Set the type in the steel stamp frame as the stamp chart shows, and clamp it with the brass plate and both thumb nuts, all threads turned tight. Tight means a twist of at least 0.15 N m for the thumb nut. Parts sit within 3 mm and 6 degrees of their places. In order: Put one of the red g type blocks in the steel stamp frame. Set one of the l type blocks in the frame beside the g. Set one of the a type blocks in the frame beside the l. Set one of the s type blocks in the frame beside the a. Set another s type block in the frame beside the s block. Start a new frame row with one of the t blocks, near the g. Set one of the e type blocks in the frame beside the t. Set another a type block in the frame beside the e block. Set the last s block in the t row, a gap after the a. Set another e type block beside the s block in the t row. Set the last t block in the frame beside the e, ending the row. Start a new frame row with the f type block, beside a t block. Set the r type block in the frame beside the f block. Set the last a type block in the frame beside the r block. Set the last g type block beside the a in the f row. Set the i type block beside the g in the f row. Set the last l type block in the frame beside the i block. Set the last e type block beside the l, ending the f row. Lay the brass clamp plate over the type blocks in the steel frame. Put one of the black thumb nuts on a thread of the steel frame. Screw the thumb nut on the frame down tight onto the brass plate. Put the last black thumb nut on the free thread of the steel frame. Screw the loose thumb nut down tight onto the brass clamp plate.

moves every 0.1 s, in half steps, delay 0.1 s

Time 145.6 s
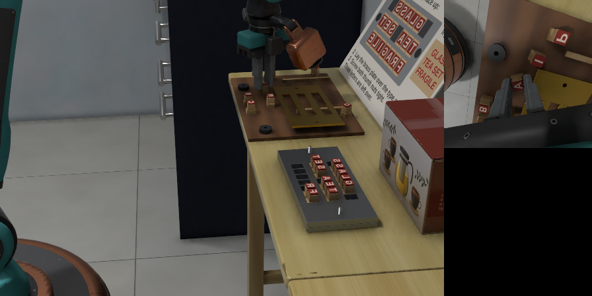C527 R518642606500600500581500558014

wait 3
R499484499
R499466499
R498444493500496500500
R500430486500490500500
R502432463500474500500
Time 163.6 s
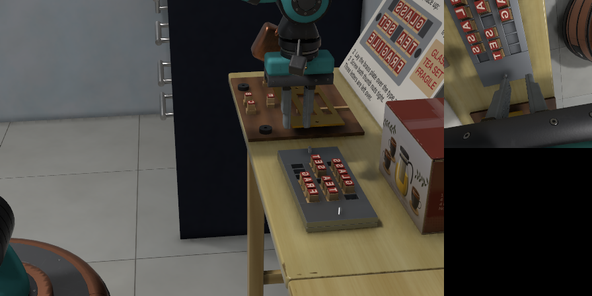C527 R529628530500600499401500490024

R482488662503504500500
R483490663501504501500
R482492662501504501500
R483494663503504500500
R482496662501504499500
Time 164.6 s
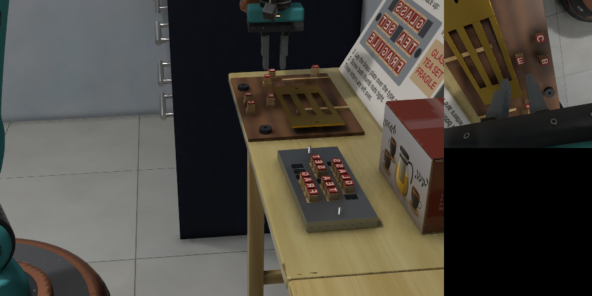C527 R523626595500600499400500495024

R487530612500504500500
R492538572
R494538538
R496526516503500500500
R499514504
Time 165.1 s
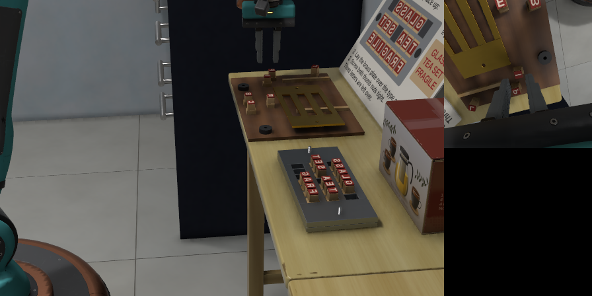C527 R521632616500600499400500498024

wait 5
R497496497
hold
hold
R497504497
R498514496
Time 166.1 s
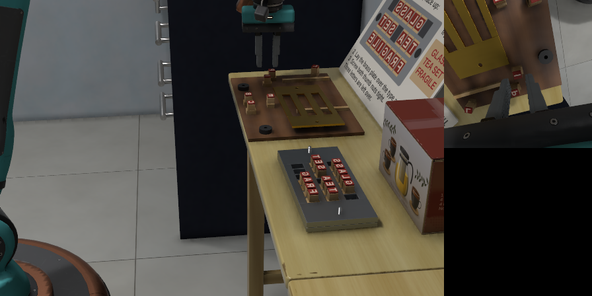C527 R521634617500600500400500498024

R498528496
R500536497
R499536499
R499530499
R499518499
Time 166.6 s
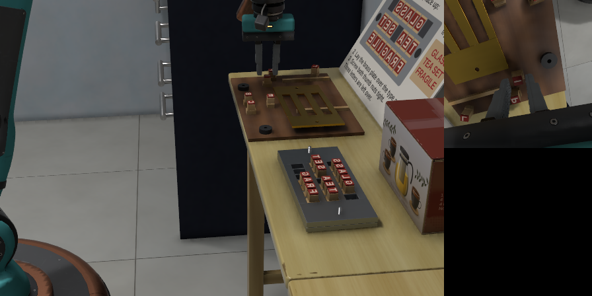C527 R521639616500600500400500498024

hold
hold
R497498497500500500476
hold
hold
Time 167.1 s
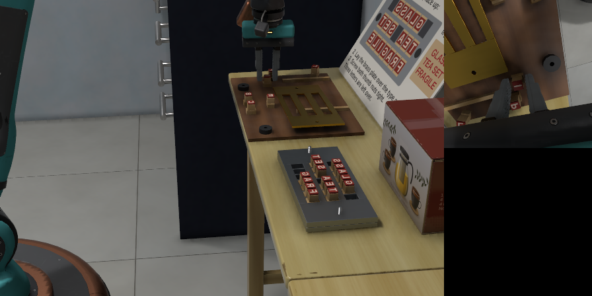C527 R521642616500600500400500498014

R499498499
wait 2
R499484499
R499468499
R498442493
R500426483
R502426455
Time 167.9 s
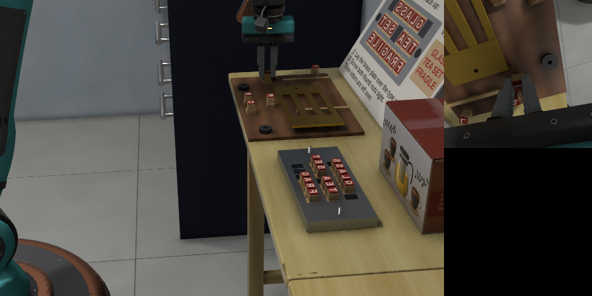C527 R521638616500600500400500498014

R505438422500498500500
R510456385
R513468358500496500500
R513478344500496500500
R513482338499496499500
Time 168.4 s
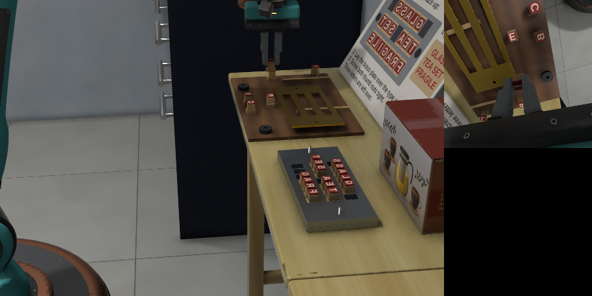C527 R522627600500600500400500497014

R513486338499496499500
R514488337499496499500
R514492337497494500500
R513494336
R513498336497496500500
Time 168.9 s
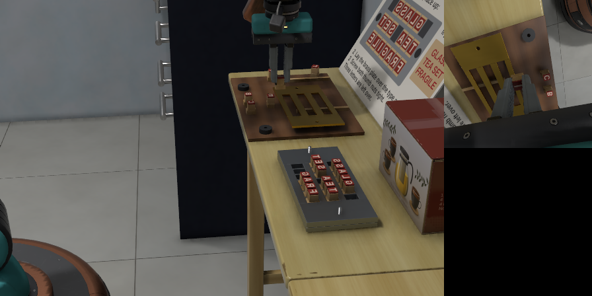C527 R525624568500600501400500493014

R513500336499496499500
R514502337500496500500
R514504337500496500500
R514508337497496500500
R513512341497496500500
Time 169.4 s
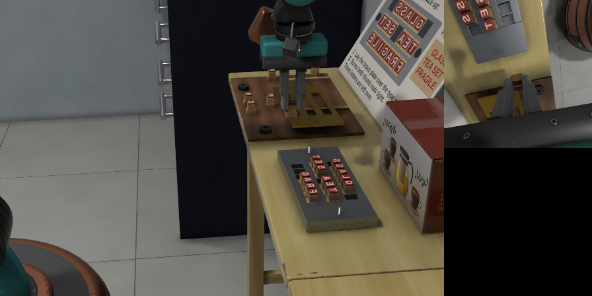C527 R528625536500600501400500490014

R510524361497496500500
R508534389
R505542428
R503542462499498499500
R501530484
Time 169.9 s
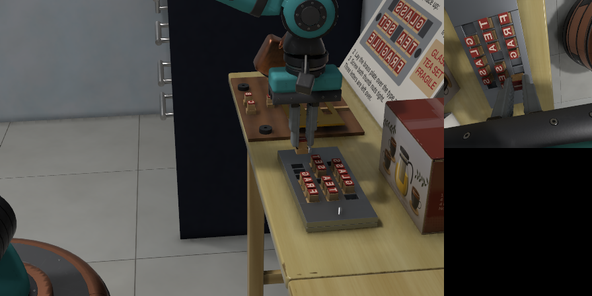C527 R531630510500600500401500488014

hold
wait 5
R499498501
hold
hold
R499504501493500493500
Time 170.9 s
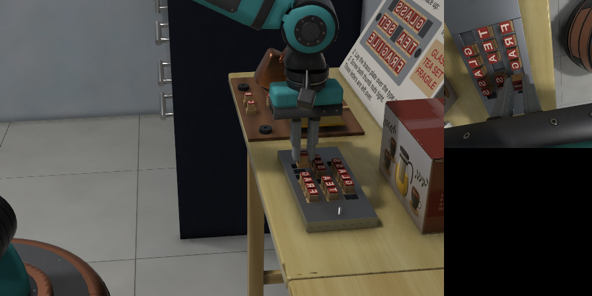C527 R531634508500600500401500487014

R499512501485500486500
R497520503480500481500
R496522502481502482500
R497518500487502488500
R497514500
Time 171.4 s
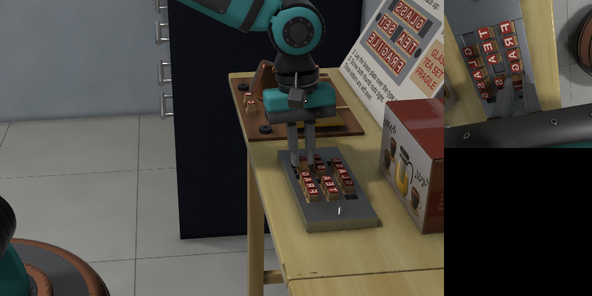C527 R531637508509599490401508488014

hold
R496504502
R496504502503498503500
R497508500509498508500
R499514499517498517500
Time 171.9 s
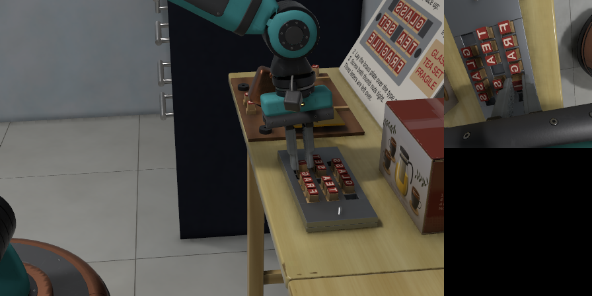C527 R531639508511599488401509487014

R501520499522500521500
R503516500519500518500
R500506500
hold
hold
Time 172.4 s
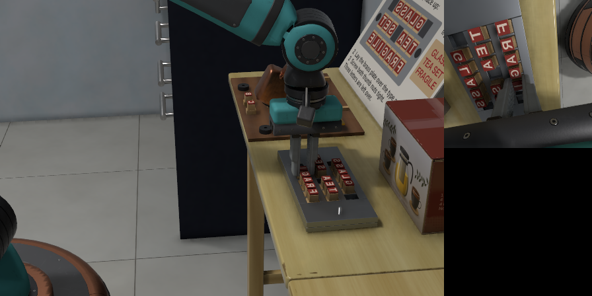C527 R531641508500600500401500487014

hold
R499500501500500500510
R499500501500500500507
hold
hold
R497494500
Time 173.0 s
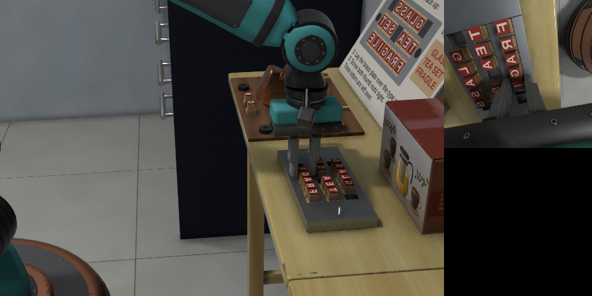C527 R531642508500600500401500487021

R497480500
R499464504
R500446517500496500500
R505438538500490500500
R511442579500480500500
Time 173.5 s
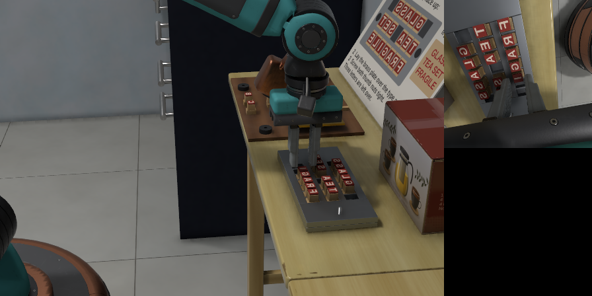C527 R531636509500600500401500486021

R516452617500472500503
R520466648500466500500
R523474662500462500500
R523482668501460499500
R523484671503460500500
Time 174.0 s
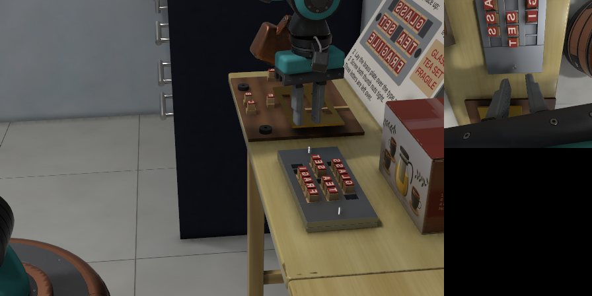C527 R535628534500600499406499466024

R522486672503460500500
R523488673501458501500
R523490673500458500500
R524492672501458499500
R523494671503460500500
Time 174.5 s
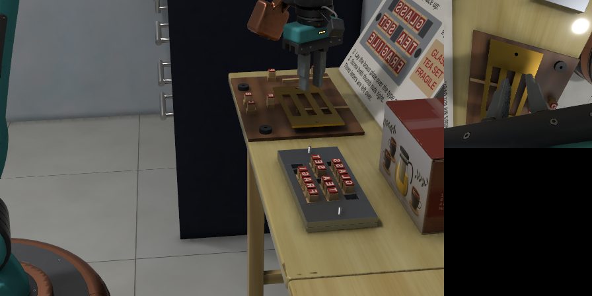C527 R540626569500600499419499441024

R524496672503460500500
R524500672503460500500
R524502672501458499500
R523504671500458500500
R523506668501460501500
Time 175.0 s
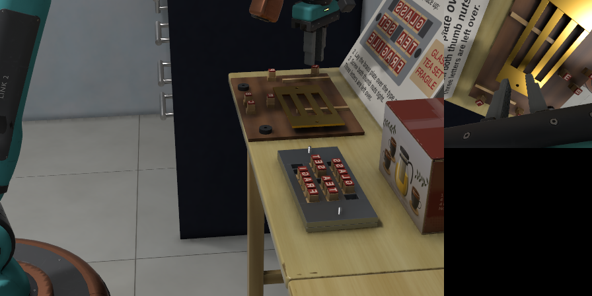C527 R545626603500600499439499421024

R520516651501464501500
R516528625503470500500
R509536583501480499500
R505538547501488499500
R501528520
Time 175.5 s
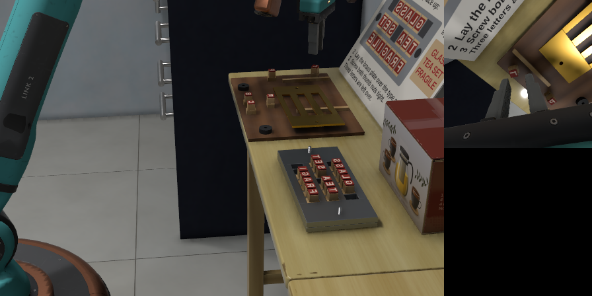C527 R549631630500600499457499410024

hold
hold
hold
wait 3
R498498496
hold
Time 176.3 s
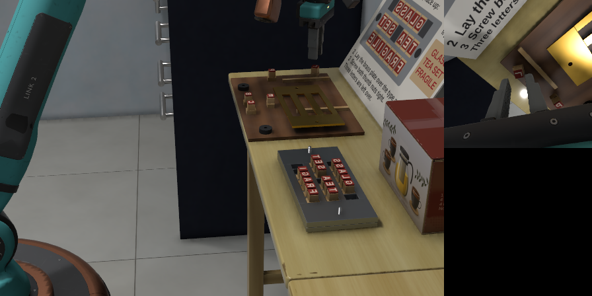C527 R549634631500600500459500409024

R498496496
hold
hold
R497504497
R498514496
R498528496
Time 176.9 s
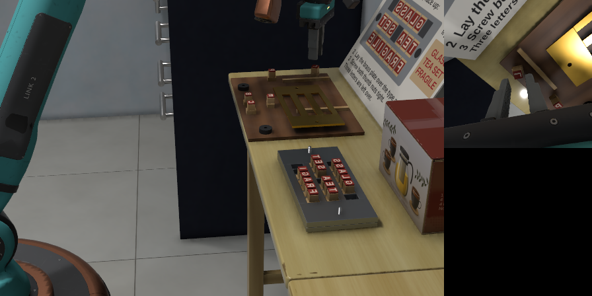C527 R549634631500600500459500409024

R500536497500502500500
R500536497
R499530499
R499518499
hold
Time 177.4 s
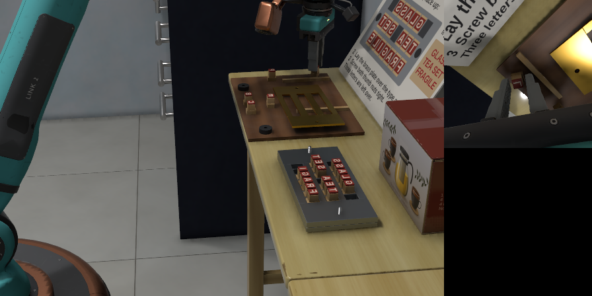C527 R549641631500600499458499409024

hold
R499496499501500499476
hold
hold
hold
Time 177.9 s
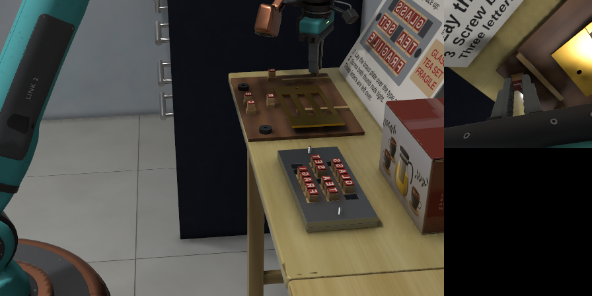C527 R549642631500600500458500409014

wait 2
R499482499
R497464497
R497438492500502500500
R494424478500504500500
R490428444500514500500
